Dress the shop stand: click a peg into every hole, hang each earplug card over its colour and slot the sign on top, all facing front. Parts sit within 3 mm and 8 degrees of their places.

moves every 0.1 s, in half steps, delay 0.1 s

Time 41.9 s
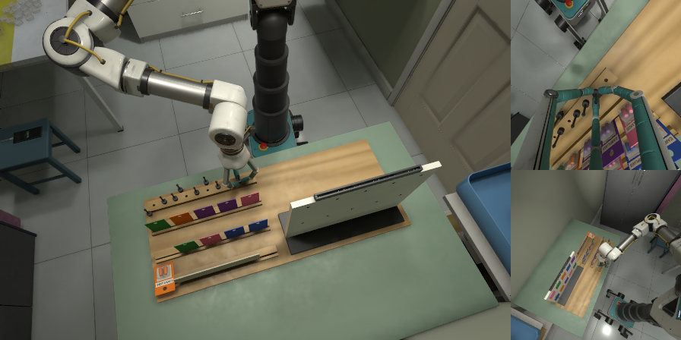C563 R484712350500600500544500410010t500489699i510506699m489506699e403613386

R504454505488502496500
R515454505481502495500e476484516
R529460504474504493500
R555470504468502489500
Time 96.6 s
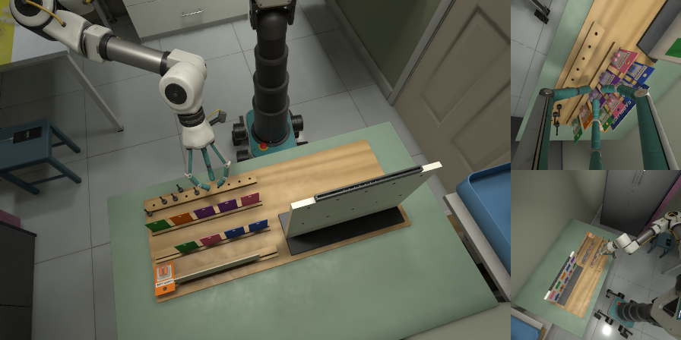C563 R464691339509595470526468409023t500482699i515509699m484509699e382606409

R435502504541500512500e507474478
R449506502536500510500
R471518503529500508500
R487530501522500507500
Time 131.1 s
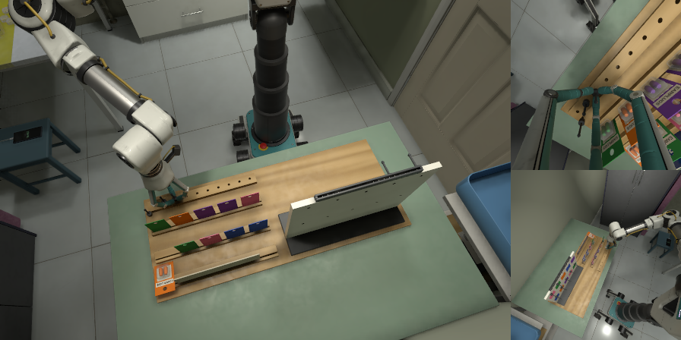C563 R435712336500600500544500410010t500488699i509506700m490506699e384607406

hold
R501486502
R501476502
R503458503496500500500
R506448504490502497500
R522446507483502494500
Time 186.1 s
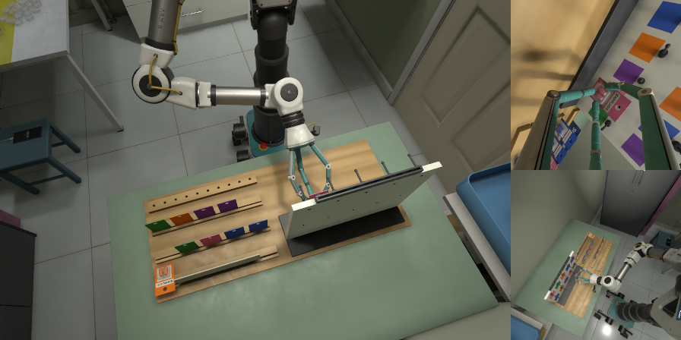C563 R538700330525556421518417447027t500491700i524513701m479511701e430655398

R508498477
R509498479
R509500479
R508502486
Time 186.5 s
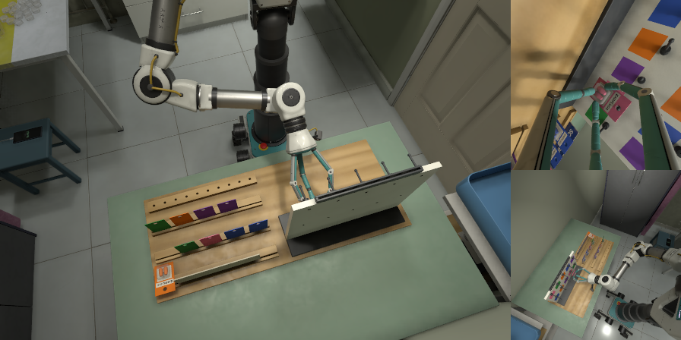C563 R539700326525556421518417447027t500491700i524513701m479511701e432654397

R505504492
hold
hold
hold
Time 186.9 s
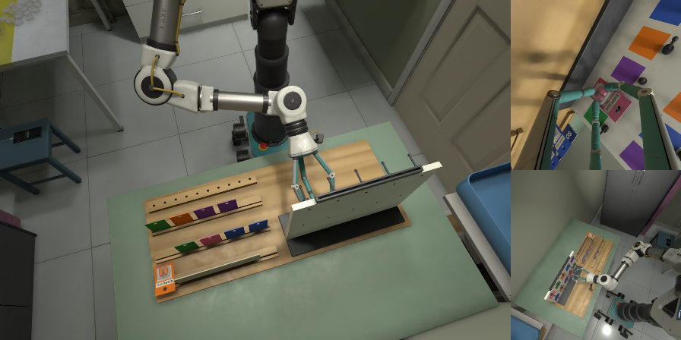C563 R539701325525556421518417447027t500491700i524513701m479512701e433654396

hold
hold
hold
R501500502
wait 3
Ri503502500m497501500
Rm498501500
Rm498501500
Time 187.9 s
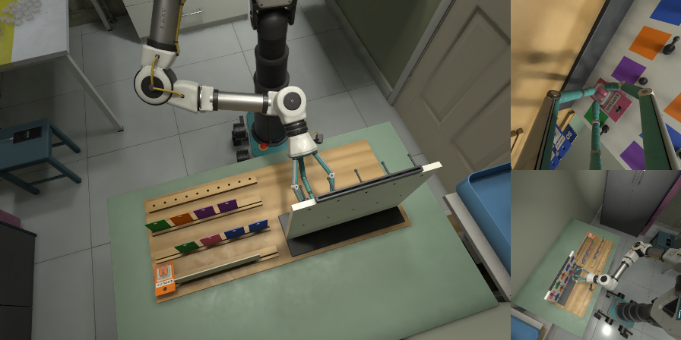C563 R539701325525556421518417447030t500491700i526515701m477513701e432654397

Ri502501500m498501500
Ri501501499m499501499
Ri501501499m499501499
Ri501501499m499501499
Ri502501500m498501500
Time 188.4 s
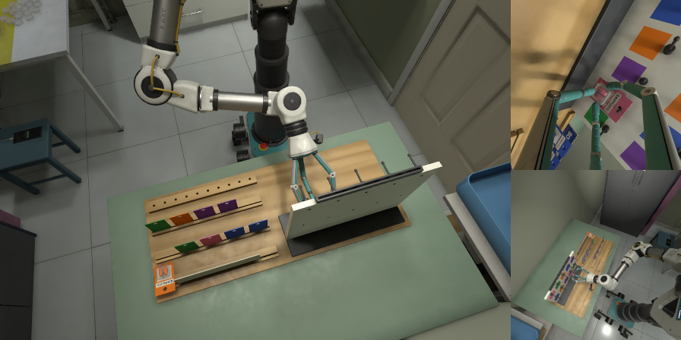C563 R539701325525556421518417447035t500491700i529517700m474515700e432654397

Ri502501500m498501500
Ri503501500m498501500
Rm498501500
Rm498501500
Rm498501500
Rm498501500
R501498508m498501500
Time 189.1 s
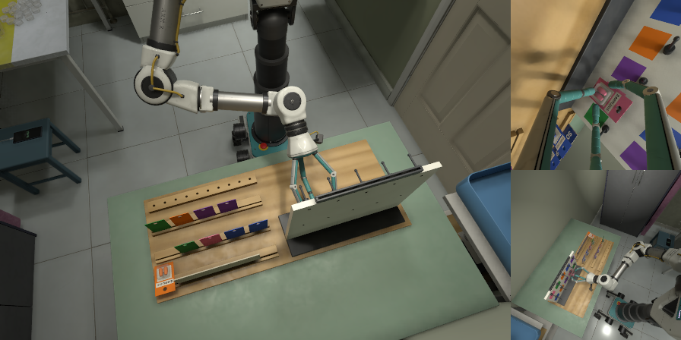C563 R539701325525556421518417447038t500491700i531517700m472516700e432654397

R498498516m498501500
R493498533m498501500
R487498550501500502500e478502515
R475498557e469500519
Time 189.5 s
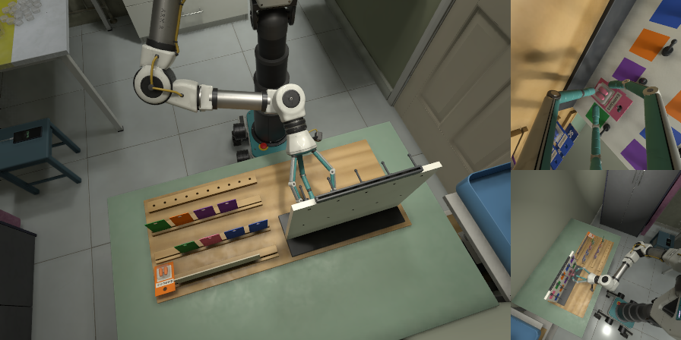C563 R538701329525556421518417447040t500491700i531517700m469517700e431655398

R462500551503500501500
R438502539504502500500
R416504528504502500500
R393504524505502502500e400460534
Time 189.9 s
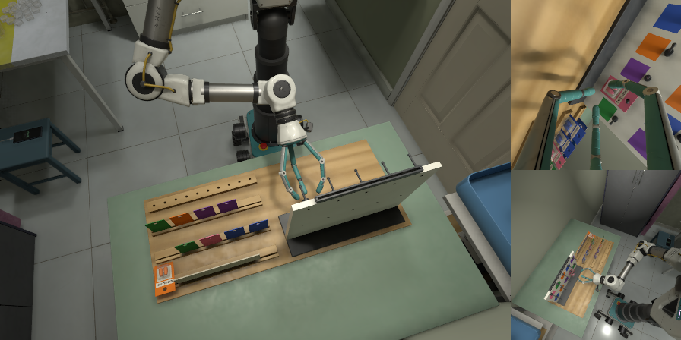C563 R529702336525558422518418445040t500491700i531517700m469517700e422654402

R379504521505500502500e388446537
R371506522507500502500e384434543
R369508522507502502500e386430550
R368506525507502502500e390424555
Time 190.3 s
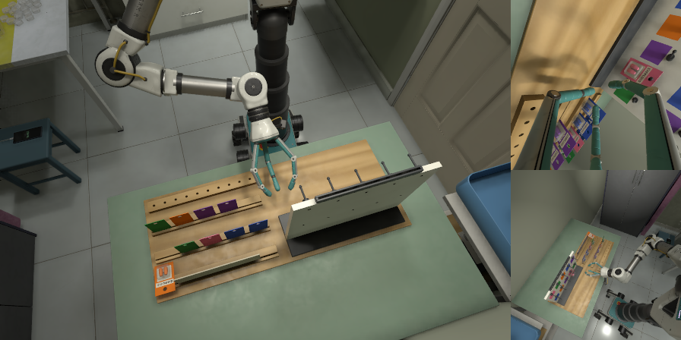C563 R507703340524561424518421442040t500491700i531517700m469517700e403644409

R370506524508502503500e397418557
R372506523508502503500e404414558
R378506521507502502500
R390504521505502502500
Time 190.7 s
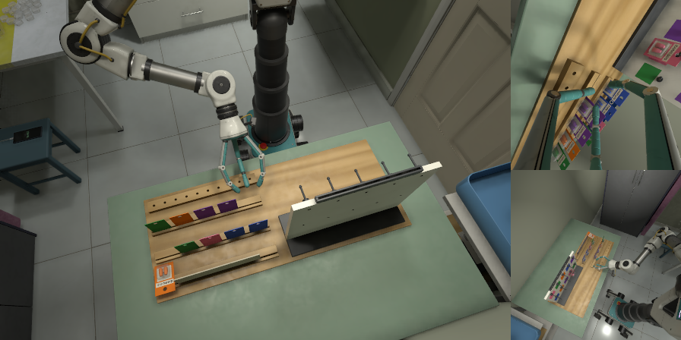C563 R485705344522564427519424438040t500491700i531517700m469517700e387631419

R410502515505500502500
R438504507
R466508490503500501500
R488510479
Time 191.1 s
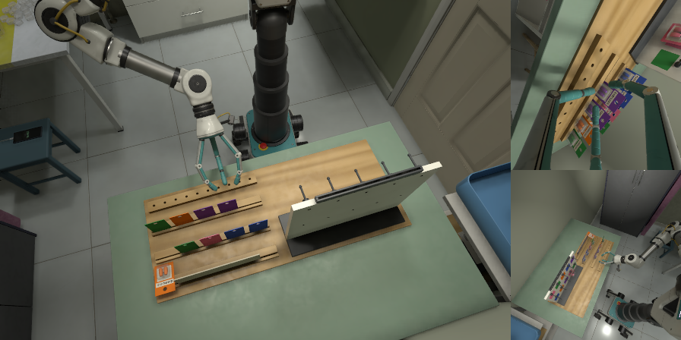C563 R472706345522566428519425437040t500491700i531517700m469517700e380622424

R501510474
R507506478
hold
hold
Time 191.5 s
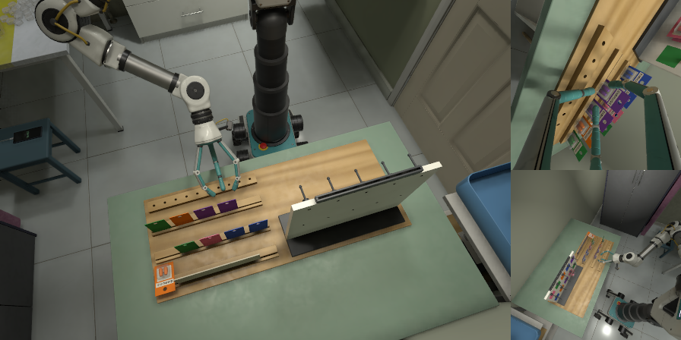C563 R473708341522567429519425436040t500491700i531517700m469517700e381623423

hold
R501498502
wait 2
R502502495
R506506487
R510510475
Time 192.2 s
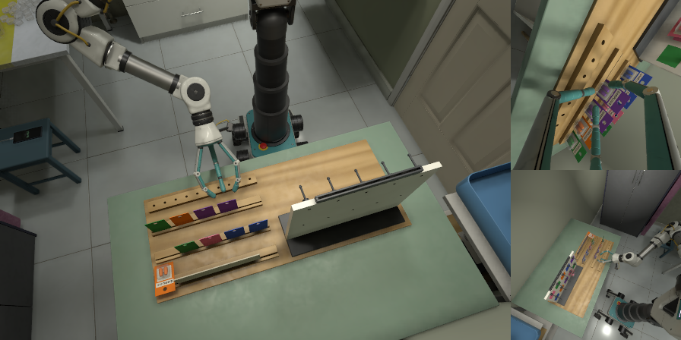C563 R473709340521567428519425436040t500491700i531517700m469517700e382624423

R512512465502498499500
R512512465e513506478
R511508472
R507504484
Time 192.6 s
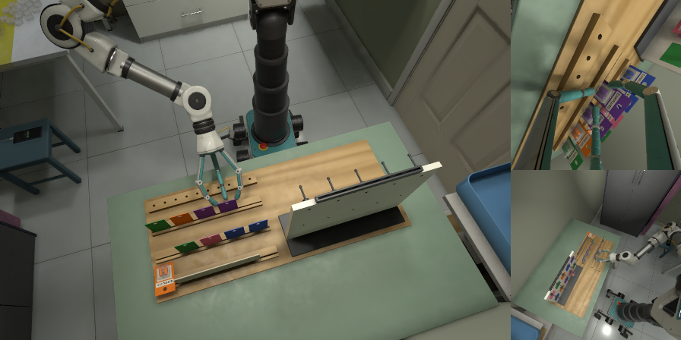C563 R474711334522567429519426436040t500491700i531517700m469517700e384626419

hold
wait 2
Ri497499500m503499500
Ri498499501m502499501
hold
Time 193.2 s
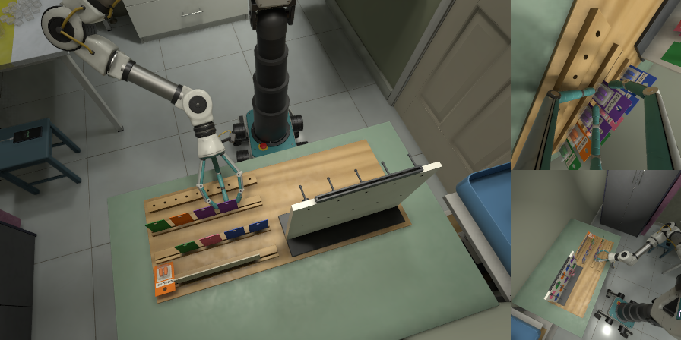C563 R475711333522567429519426436038t500491700i530517700m471517700e384626419

Ri498499501m502499501
Ri497498500m503498500
Ri497498500m503498500
Ri497498500m503498500
Ri497498500m503498500
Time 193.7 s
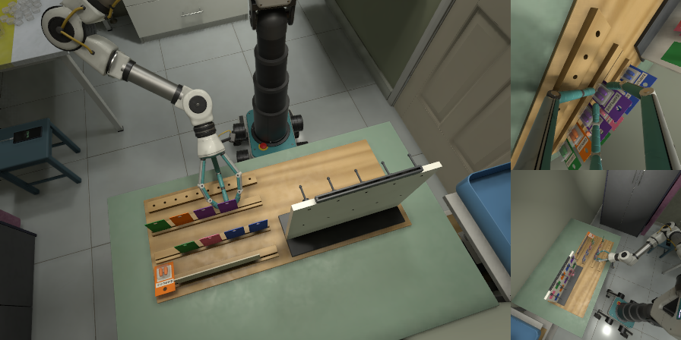C563 R475711333522567429519426436032t500491700i526515701m475515701e384626419

Ri497498500m503498500
Ri497498500m503498500
Ri497498500m503498500
Ri496498499m504498499
Ri496499499m504498499
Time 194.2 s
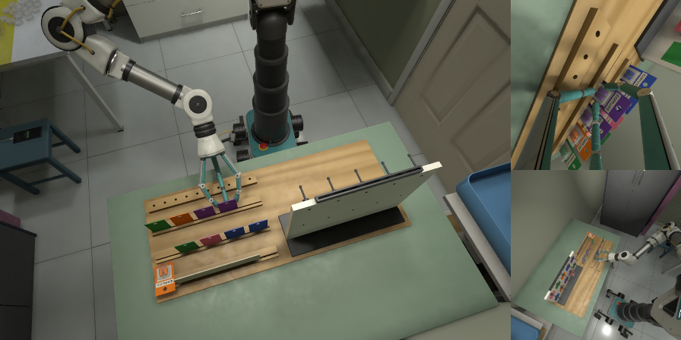C563 R475711333522567429519426436027t500491700i523513701m477512701e384626419

Ri496499499m504499499
R503492501
R503484501
R503468501
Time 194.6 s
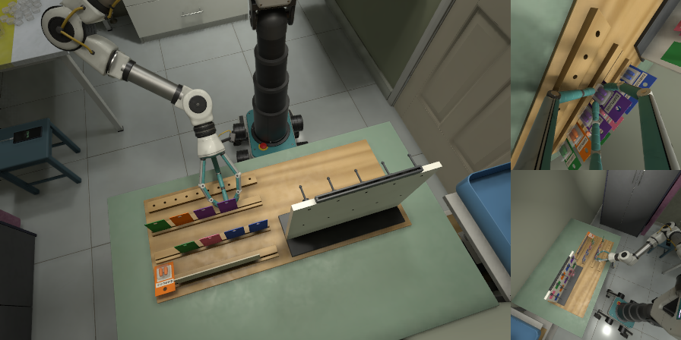C563 R475711333522567429519426436027t500491700i522512701m478512701e384625419

R503452503498500501500
R515448505
R531460507
R555476509497500499500
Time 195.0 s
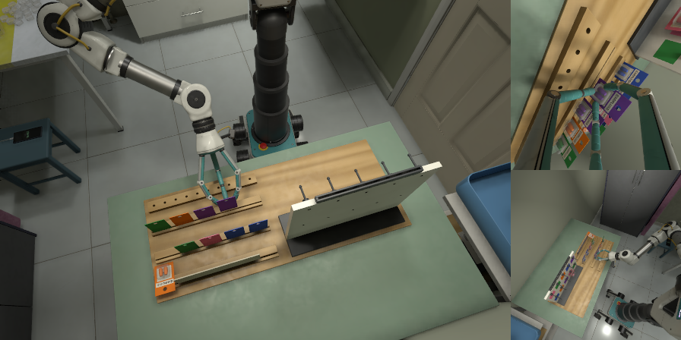C563 R476704333522567429520426436026t500491700i522512701m478512701e383624418

R580486512496500500500e538542470
R605492517495500498500e556560461
R622494522493500498500e573572455
R633496524e585580454
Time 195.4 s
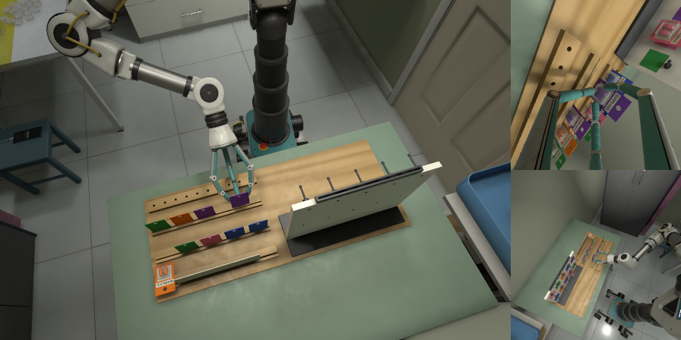C563 R489702335523565428519424438026t500491700i522512701m478512701e392633412

R635496523496502500500e595580457
R635494523495502498500e603576461
R635496523495502498500e607572465
R636496525495500498500e610566468
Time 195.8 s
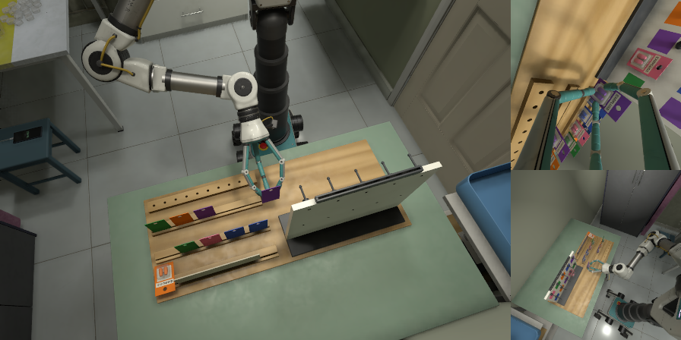C563 R511701338523563425518422440026t500491700i522512701m478512701e410647405

R636496525495500498500e616560473
R633494524495500498500e617554476
R628494521496500500500e618546483
R617496519496500500500e606538487
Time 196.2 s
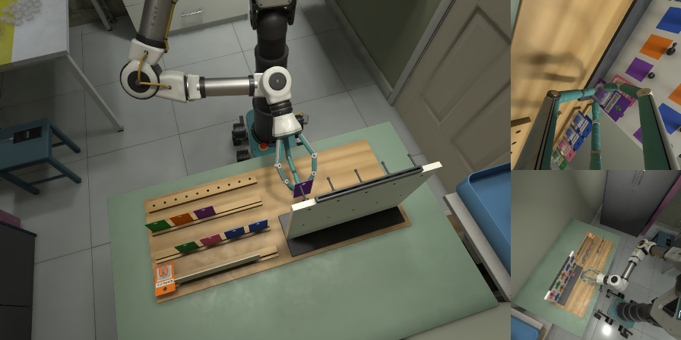C563 R534701342523560424517420442026t500491700i522512701m478512701e430657401

R598496516496500500500e589526492
R574498504
R550496485497500499500
R532498471
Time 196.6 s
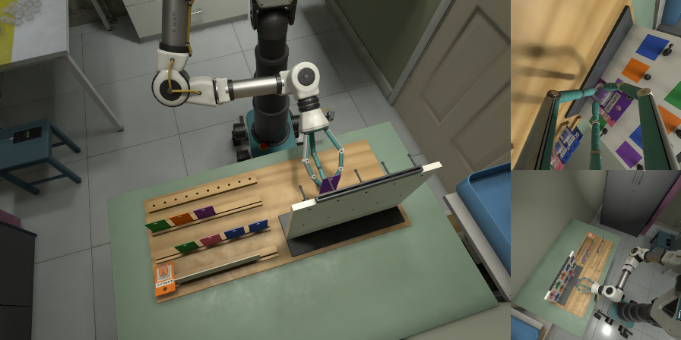C563 R550700344523558422516419444026t500491700i522512701m478512701e444660399

R518498469
R510498477
R506496487
hold
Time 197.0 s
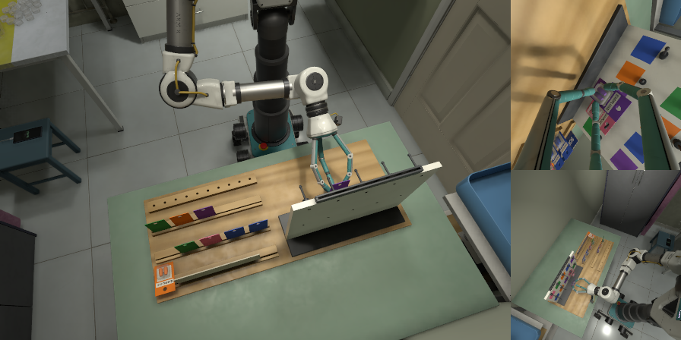C563 R553700339523558422516419444026t500491700i522512701m478512701e446660398

hold
hold
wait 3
R505498496497498499500
R506498489496498500500
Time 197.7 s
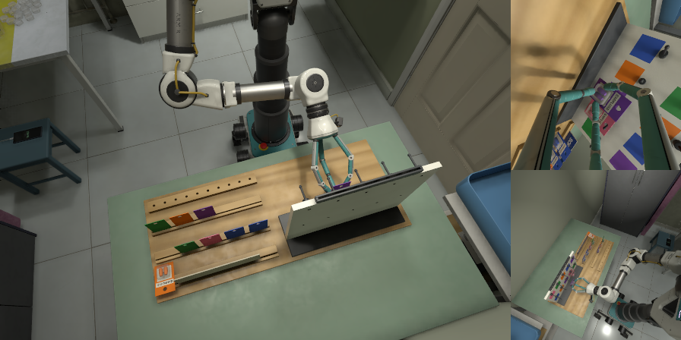C563 R553700338524558422516418444026t500491700i522512701m478512701e446660398

R508498482
R509496479e501490487
R508496477498498501500
R508498477
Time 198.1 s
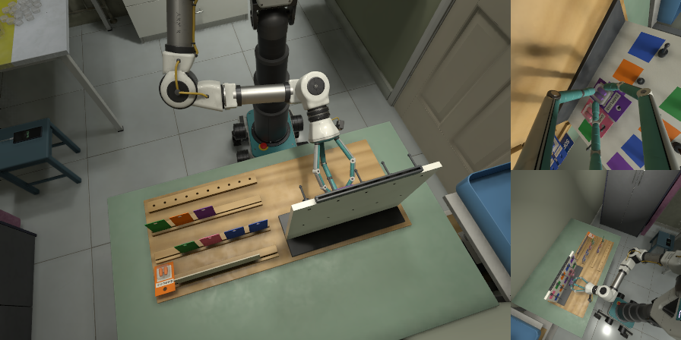C563 R555700335525556421516417446026t500491700i522512701m478512701e447658396

R507500478
R507500480
R505504485
R505504492
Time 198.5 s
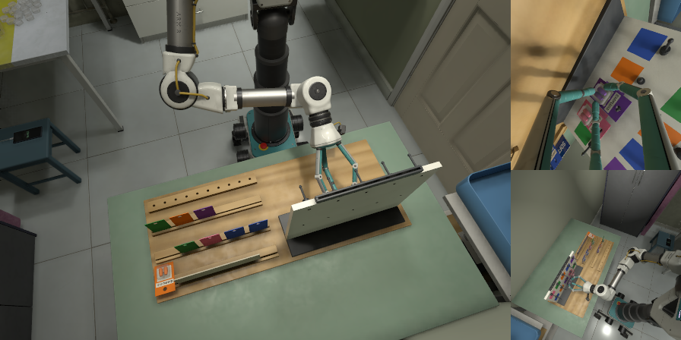C563 R556700331525556421517417446026t500491700i522512701m478512701e448658395

R504504499
hold
hold
hold
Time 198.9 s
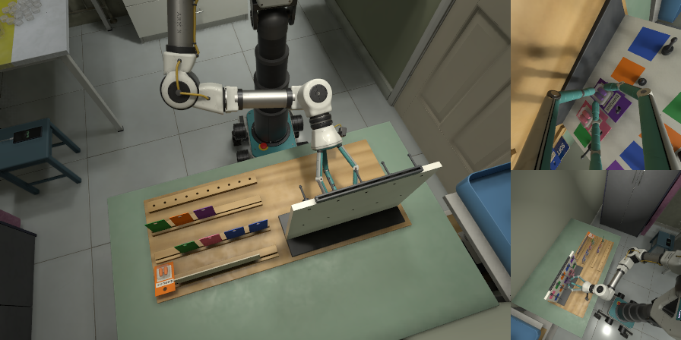C563 R556701330525556421517417446026t500491700i522512701m478512701e448658395

R501498502i503501500m497501500
hold
Ri502501500m498501500
Ri502502500m498502500
Ri501501499m499501499
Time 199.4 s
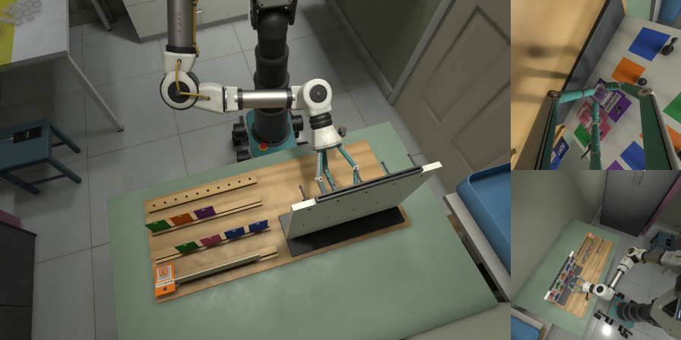C563 R556701330525556421517417446031t500491700i525514701m475514701e448658395

Ri501501499m499501499
Ri501501499m499501499
Ri502502500m498502500
Ri503502500m498502500
Rm497502500
Ri503501500
Ri503501500m497501500
Ri502501500m498501500
hold
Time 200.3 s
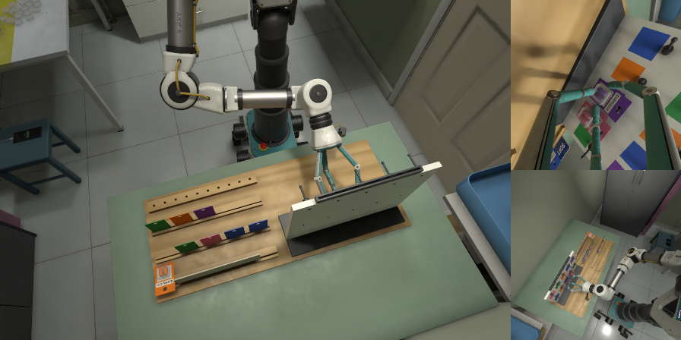C563 R556701330525556421517417446040t500491700i531517700m470517700e448658395

R500498506
R498498516
R491498533
R484500553e480508516
R473500558e468506517
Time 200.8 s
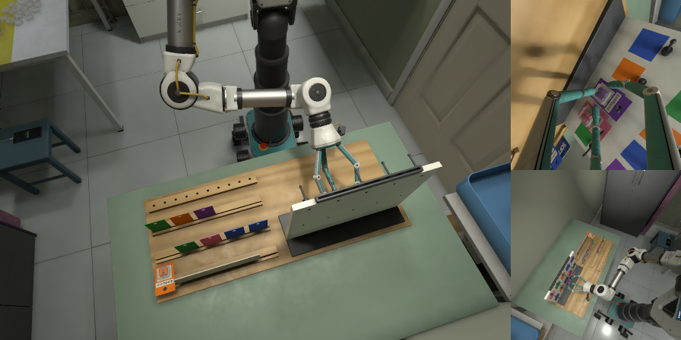C563 R555701333525556421517417446040t500491700i531517700m469518700e447659397

R456500547503500501500
R432500528
R404502513504500500500e404480518
R383502507504500500500e384468521
